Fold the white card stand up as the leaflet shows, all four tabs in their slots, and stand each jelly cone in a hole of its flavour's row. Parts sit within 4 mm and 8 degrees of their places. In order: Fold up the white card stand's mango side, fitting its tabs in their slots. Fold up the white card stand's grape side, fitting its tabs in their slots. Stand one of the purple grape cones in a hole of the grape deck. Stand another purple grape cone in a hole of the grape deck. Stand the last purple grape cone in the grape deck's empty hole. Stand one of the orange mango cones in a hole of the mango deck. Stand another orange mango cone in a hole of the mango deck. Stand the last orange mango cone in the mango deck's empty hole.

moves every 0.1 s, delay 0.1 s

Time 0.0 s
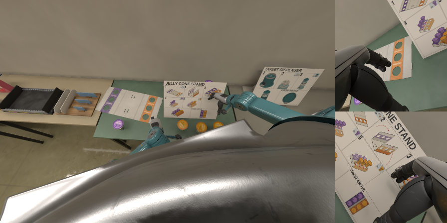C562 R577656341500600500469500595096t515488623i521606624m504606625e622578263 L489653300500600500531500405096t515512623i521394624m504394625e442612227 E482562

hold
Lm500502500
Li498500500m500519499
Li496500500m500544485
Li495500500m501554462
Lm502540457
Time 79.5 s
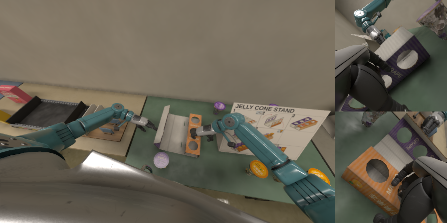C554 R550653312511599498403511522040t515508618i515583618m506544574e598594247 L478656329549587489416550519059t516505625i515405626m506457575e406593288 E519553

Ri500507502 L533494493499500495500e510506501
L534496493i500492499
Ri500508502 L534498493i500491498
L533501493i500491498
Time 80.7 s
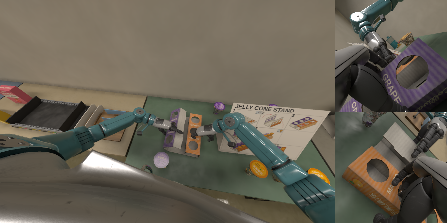C553 R550653313511599498403511522041t515508618i515585619m506544574e598594248 L512651321554584488419555519066t515509624i516399624m506457574e419600290 E519553

L510503499501500506500t499494501
L507505500502500509500
L504506500503500513500t499491502
Ri499510501 L503506500503500515500t499491502m500500499
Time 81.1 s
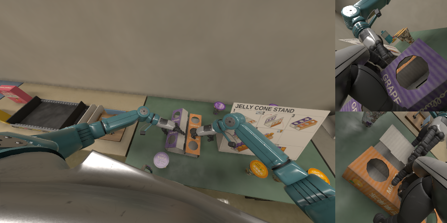C553 R550653313511599498403511522041t515508618i515585619m506544574e598594248 L514653321542590491412543520064t515508624i516402625m506456575e419597294 E519553

L503505500503500516500t499491501
L503506500504500516500t500491501
Ri499511501 L504506500504500516500
L505507500503500516500
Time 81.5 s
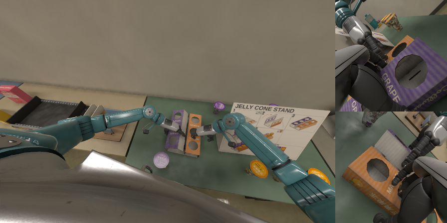C553 R550653313511599498403511522041t515508618i515585619m506544574e598594248 L514655321524597495405525522060t515504624i516401625m506456574e420594299 E519553

L506507500503500515500i499502501
L507508500503500514500
L508508500502500511500
L505507500501500507500t499495501
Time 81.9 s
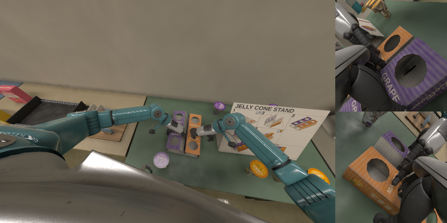C553 R550653313511599498403511522041t515508618i515585619m506544574e598594248 L516657320504600499403504522060t515503624i515401625m506456574e426592304 E519553

L502504501m500501500
Lt499495501
hold
Lt499496501
Ri499511500 L500504501
L500506501
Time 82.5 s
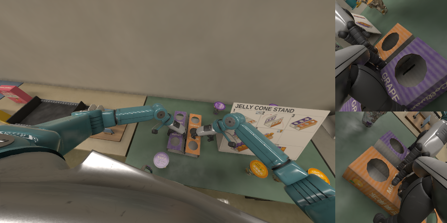C553 R550653313511599498403511522041t515508618i515586619m506544574e598594248 L517658320500600500403500522060t515504624i515402626m506457575e429592305 E519553

L499507501i500501500
Ri500511501 L499508501
L498509501t500496501m500500499
L498509501
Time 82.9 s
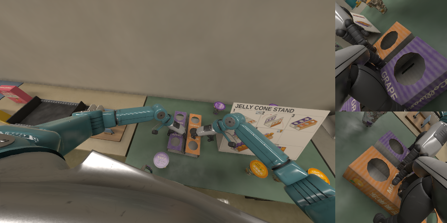C553 R551653313511599498403511522042t515508618i515586618m506544574e598594248 L517660320500600500403500522059t514503625i515402626m506457574e430592304 E519553

L498507501i500501500
L498507501t501495501i500504500
Lt501486502i501514502m500500498
Lt501476501i501523502m500500497
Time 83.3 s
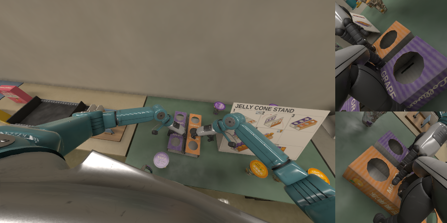C553 R551653313511599498403511522042t515508618i515586618m506544574e598594248 L517660321501600501403501522058t515503625i515404626m506456574e430593304 E519553

Lt501474501i501524502m500500497
Lt501473501i501527501m500500497
Ri499510502 Lt501469500i501531500m500500497
Lt501468499
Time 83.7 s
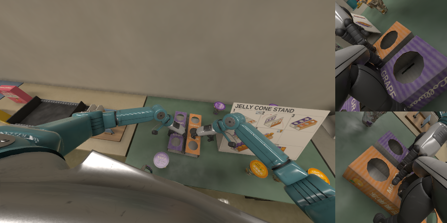C553 R551653313511599498403511522042t515508618i515586618m506544574e598594248 L517660321502600500403502522055t515501625i515408627m506455572e430593304 E519553

Lt501467499m500500497
Lt501468499
hold
Lm500500497
hold
Ri500511501
hold
Li502528499m500500497
L496506501
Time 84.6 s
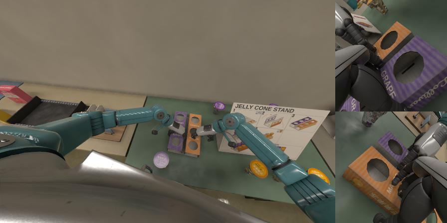C553 R550653313511599498403511522041t515508618i515586619m506544574e598594248 L517660321502600500403502522055t515501625i515409627m506453570e430593304 E519553

L496505501
L497504500
hold
Ri499511500 L498503500
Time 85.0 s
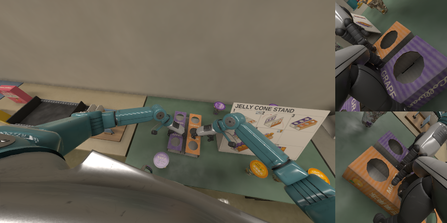C553 R550652313511599498403511522041t515508618i515586619m506544574e598594248 L517660321502600501403502522053t515500625i516412627m506452568e429593304 E519553

L498502500
L498501500
hold
L499500500
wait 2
L499501500
L499503500
L499505500
Ri499510501 L499507500m500500498
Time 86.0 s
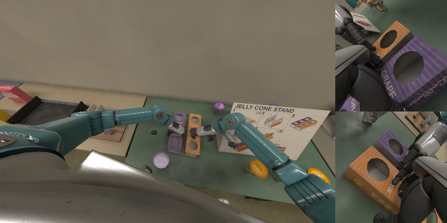C553 R550653313511599498403511522042t515508618i515587618m506544574e598594248 L516660321501600500402501522052t515499625i516411627m506453568e429593304 E519553

L499508500t500485501i500512500m500500499
Lt500499500i500499500m500500501
L499509500t500501500m500500501
Ri499509502 Lt500501500i500499500
Lt500501501i500499501
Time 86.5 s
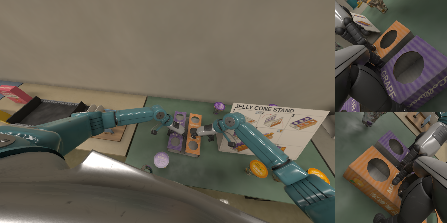C553 R551653313511599498403511522042t515508618i515586618m506544574e599594248 L517660321502600501402502522056t515502624i516409627m506453567e429593304 E519553

Li500498501
hold
hold
Ri500510501 Lt501496501i500497499m500504507
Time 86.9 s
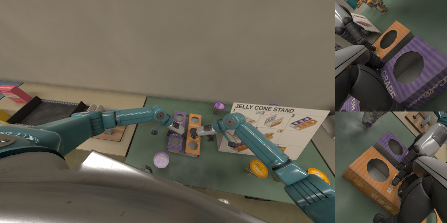C553 R550653313511599498403511522041t515508618i515586619m506544574e598594248 L517660321502600500402502522064t514507624i515404627m506453567e429593304 E519553

Lt501492501i500501500m500504505
L498509500t501487502i500507501m500502500
Ri500510500 Lt500489502
Lt500493502i500505501m501500497
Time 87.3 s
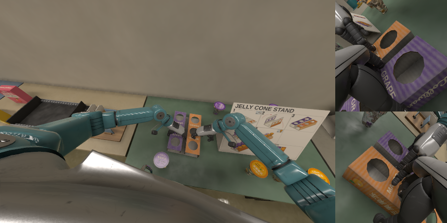C553 R550653313511599499403511522042t515508618i515586619m506544574e598594248 L517660321502600500402502522059t515505625i515405627m506457569e429593304 E519553

Lt500494501i500502500m500500497
Li500501500
Lt500493501m500500498
L496506501t500499501i500500501m500501500
L496503501t500502500i500499500m500500501
R501509499 L496501501t500502500i500498500m500500501
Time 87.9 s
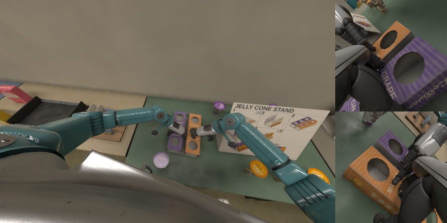C553 R550653313511599498403511522042t515508618i515586618m506544574e598594248 L517660321501600500403501522063t514508624i515405627m506456568e429593304 E519553

R501507499i499509501 L498498500t500501500
R501506499i499508501 L498495501
R501505499 L498493501
R502504499 L497490502
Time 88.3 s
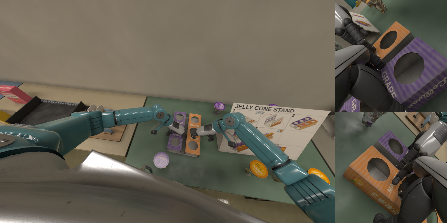C554 R550652312511599498403511522043t515508618i515588619m506544574e598594248 L516659320500600500403500522066t514510624i515403626m506456569e429592304 E519553

R502503500i499505501 L497487502
R502503500 L498483501e494491506
R501501500i499502501 L500481500
R502494500 L500482500t500501500i500497499m500500501
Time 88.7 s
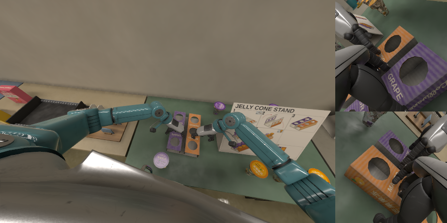C554 R551652312512599498403512522044t515508618i515590619m506544574e599593248 L515654320500600500402500522064t514510624i515405627m506456569e427590305 E519553

R502486500i499500500 L500483501i500494499m500500503
R502482501i501496499 L500487500t501500500i500493498m500500504
R501484500i501495499 L500491500i500494498m500500504
R500490500i501496499 L500496500
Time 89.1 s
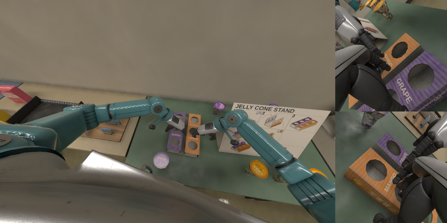C554 R552647312513599497403514522043t515508618i515589619m506544574e601591248 L515646320500600500403500522067t515510624i515399625m506456572e425587307 E519553

Li500498500
hold
hold
hold
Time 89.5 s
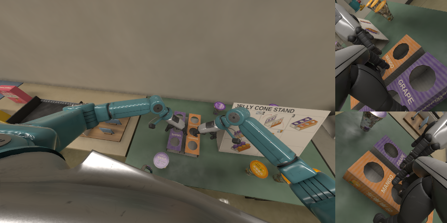C554 R552645312514599497403514522042t515508618i515586619m506544574e601591248 L515646320500600500403500522068t515510624i515398625m506456574e425587307 E519553

Lm500500501
Lt500501500i502497499m499499512
Li504496499m498489533
Lt500502499i505496499m498461546
Lm499441536
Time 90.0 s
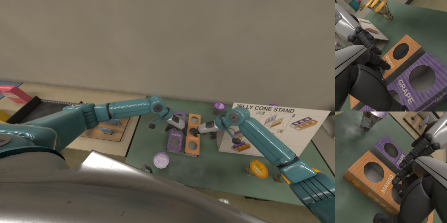C554 R552645312514599497403514522042t515508618i515586618m506544574e601591248 L515646320500600500403500522071t515511623i518398625m505452599e425587307 E519553

Lm500450516
Lt500501500m501477501
Lm500491499
hold
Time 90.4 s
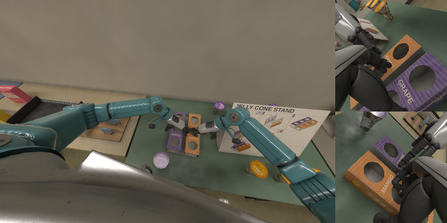C554 R552645312513599497403514522042t515508618i515586618m506544574e601591248 L515646320500600500403500522096t515512623i521398625m504397626e425587307 E519553

hold
Li501497499
R500495500 L499494500t500495501i501502500m500505500
R500486500 L498483501
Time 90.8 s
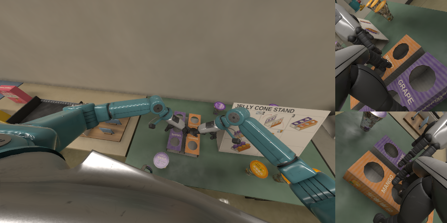C554 R552644312513599497403514522042t515508618i515586618m506544574e601591248 L515645320500600500403500522096t515511623i521398626m504395625e424587307 E519553

R501475500 L491474504500498500500t500496501m500505500
R501466500 L479470508500496500500t500494501i500498499m500501500
R500459500 L465475512500494500500t500499500i500495498m500501500
R499455500 L455486515500493500500i500495498
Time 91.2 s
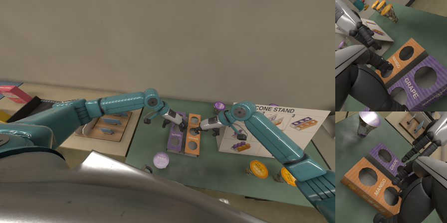C554 R552631312514599497403514522042t515508618i515586618m506544574e604587250 L507634323500600500401500517088t515505625i521404627m504399625e415581308 E519553

R499456500 L449496517500492500500
R500460500 L447499518500492500500
R500468500 L448499518500492500500
R500476500 L448499518499492500500
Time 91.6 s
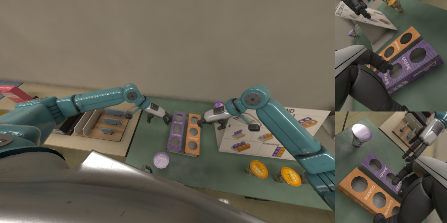C554 R552616312514599498403514522042t515508618i515586618m506544574e606583253 L488633330500600500400500507090t515506624i521403627m504399625e403575303 E519553

R500486500 L448499518499492500500
R500494501 L447499518500492501500
L448499518500492501500
R500500500 L448499518500491500500
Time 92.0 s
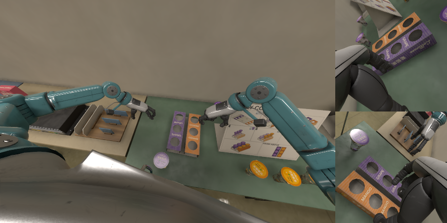C554 R552611312514599497403514522042t515508618i515586618m506544574e606580255 L466632337500600500400500495090t515506624i521403627m504399625e390566296 E519553

L448499518500491500500
L448499518500492501500
L448499518500492501500
L448499518500492500500
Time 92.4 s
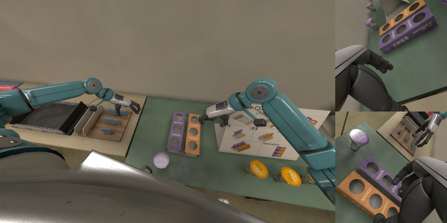C554 R552611312513599497403514522042t515508618i515586618m506544574e606580255 L441631346500600500402500482090t515506624i521403627m504399625e382556289 E519553

L448499517500492500500
L448499518500492500500
L449499517500492501500
L453499516500492501500
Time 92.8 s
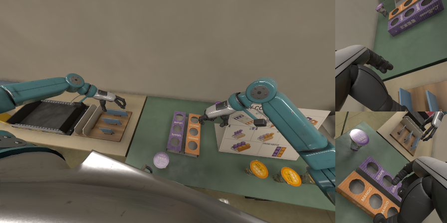C554 R552611312513599497403514522042t515508618i515586618m506544574e606580255 L420631353500600500404500470090t515506624i521403627m504399625e380553287 E519553

L461499513500493500500
L472500510500495500500
L483501506e502499504
Le501497502
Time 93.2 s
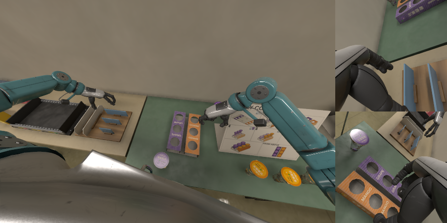C554 R552611312513599497403514522042t515508618i515586618m506544574e606580255 L407631358501600500407501464090t515506624i521403627m504399625e381553288 E519553

L498499501
hold
hold
hold
B502496499
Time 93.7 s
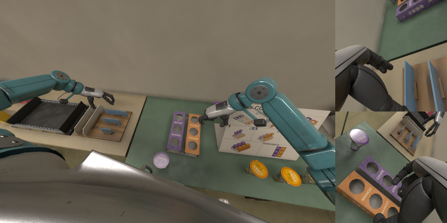C554 R552611312513599497403514522042t515508618i515586618m506544574e606580255 L407631358500600500407500464090t515506624i521403627m504399625e380553288 E519553

B504490497
B507483495
B510477493
B513470491
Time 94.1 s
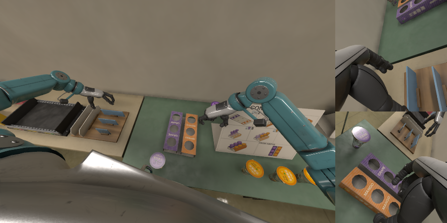C554 R552611312514599497403514522042t515508618i515586618m506544574e606580255 L407631358500600500407500464090t515506624i521403627m504399625e381553288 E519553

B515464489
B517458488
B519453486
B521448485
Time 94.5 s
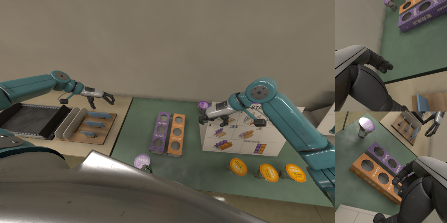C554 R552611312514599497403514522042t515508618i515586618m506544574e607580255 L407631358500600500407500464090t515506624i521403627m504399625e381553288 E519553

B523445484
B525441483
B526438482
B526436481
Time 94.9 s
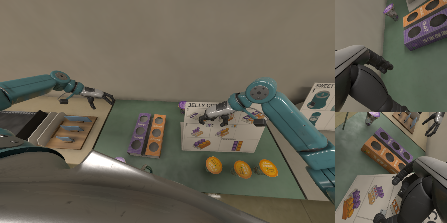C554 R552611312514599497403514522042t515508618i515586618m506544574e607580255 L407631358500600500407500464090t515506624i521403627m504399625e381553288 E519553

B526435481
B527435481
B527435481
B526436481
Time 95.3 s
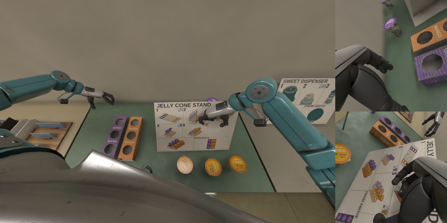C554 R552611312513599497403514522042t515508618i515586618m506544574e606580255 L407631358500600500407500464090t515506624i521403627m504399625e380553288 E519553

B525437482
B525439482
B524442483
B522447484
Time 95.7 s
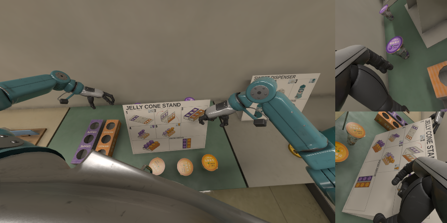C554 R552611312513599497403514522042t515508618i515586618m506544574e606580255 L407630358500600500407500464090t515506624i521403627m504399625e380553288 E519553

B520451486
B518456487
B516461488
B514467490
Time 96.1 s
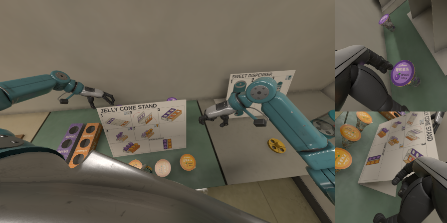C554 R552611312513599497403514522042t515508618i515586618m506544574e606580255 L407630358500600500407500464090t515506624i521403627m504399625e380553288 E519553

B512473492
B509480494
B506486496
B503493498
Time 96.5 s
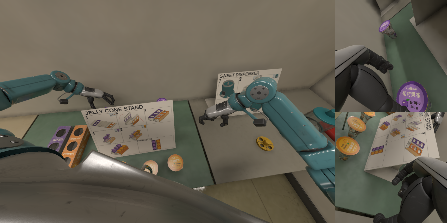C554 R552611312513599497403514522042t515508618i515586618m506544574e606580255 L407630358500600500407500464090t515506624i521403627m504399625e380553288 E519553

hold
hold
hold
hold
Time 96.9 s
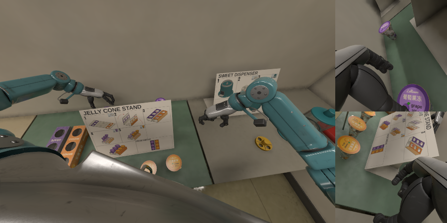C554 R552611312514599497403514522042t515508618i515586618m506544574e607580255 L407631358500600500407500464090t515506624i521403627m504399625e381553288 E519553

hold
E509498
E534492
E567483
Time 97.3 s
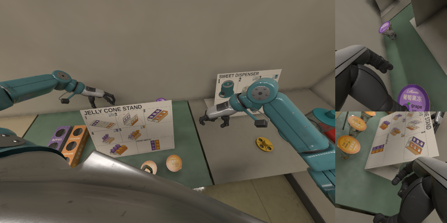C553 R555611310513599497404514526042t515508618i515586618m506544574e607580250 L412631362500600500405500468090t515506624i521403627m504399625e383553293 E522553

E599475
E618471
E622470
E608474
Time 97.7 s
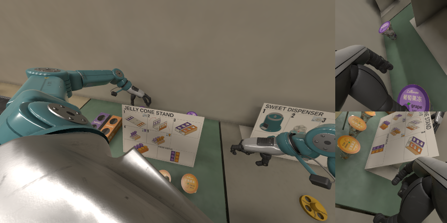C546 R584613277510599491426514566042t515508618i515586618m506544574e605583200 L479633387500600500401500513090t515506624i521403627m504399625e423555338 E548546

E578481
hold
hold
hold
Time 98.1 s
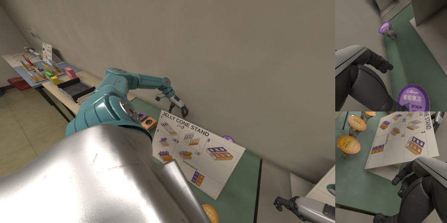C543 R594614254508599489445514582042t515508618i515586618m506544574e594584175 L521634387500600500407500538090t515506624i521403627m504399625e453557355 E563543

hold
hold
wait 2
L497507505500499500500
L494513509
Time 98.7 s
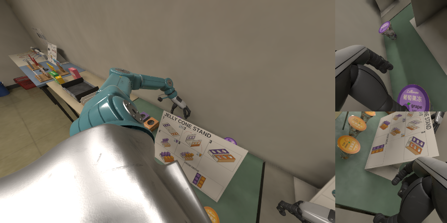C543 R594614253508599489446514583042t515508618i515586618m506544574e593584174 L522635387500600500408500539090t515506624i521403627m504399625e455557355 E564542

L494515510500499500500
L495512508500498500500
L497507505
hold
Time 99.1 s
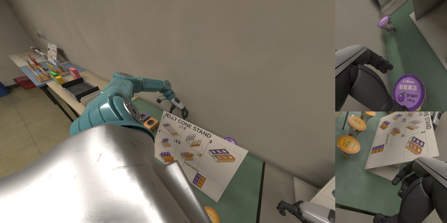C543 R594614253508599489446514583042t515508618i515586618m506544574e593584173 L520640391500600499407500537090t515506624i521403627m504399625e457561355 E564542

hold
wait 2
L499500500
L499500501
hold
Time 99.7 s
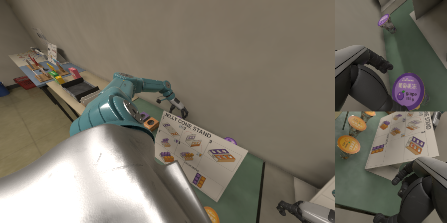C543 R594614253508599489446514583042t515508618i515586618m506544574e593584173 L520640391500600500407500537090t515506624i521403627m504399625e457561355 E564542

hold
hold
L501507499
L501515497
L501521497
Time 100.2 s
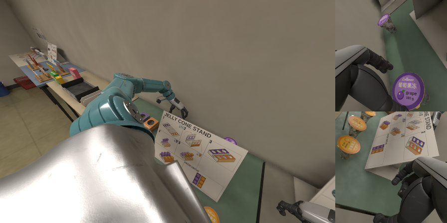C543 R594614253508599489446514583042t515508618i515586618m506544574e593584173 L520642391500600500407500537090t515506624i521403627m504399625e458563355 E564542

L501521498t500496500m500503500
L501518499t500490500i500501498m500509500
L500514500t500487500i500505498m500512500
L500508500t500487500i500506499m500512500
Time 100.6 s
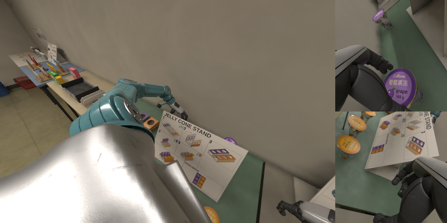C543 R594614253508599489446514583042t515508618i515586618m506544574e593584173 L520649390500600499407500537084t515502624i521403627m504403625e460567354 E564542

L500503500t500494500i500508499m500510500
Lt500499500i500505500m500501500
Lt500495500i500501500
Lt500489500i500501501m500501500
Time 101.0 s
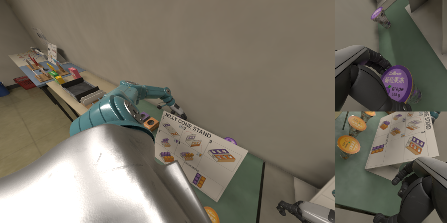C543 R594614253508599489446514583042t515508618i515586618m506544574e593584173 L520652390500600500407500537068t516495624i521411625m504413625e461569353 E564542

Lt500487500i500504501m500503500
hold
Li500508500m500506499
hold
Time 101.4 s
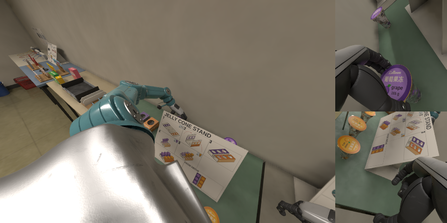C543 R594614253508599489446514583042t515508618i515586618m506544574e593584173 L520652390500600500407500537065t515491624i521410626m504412625e461569353 E564542

L500494500
L500483500m500505500
L500470500
L500460500
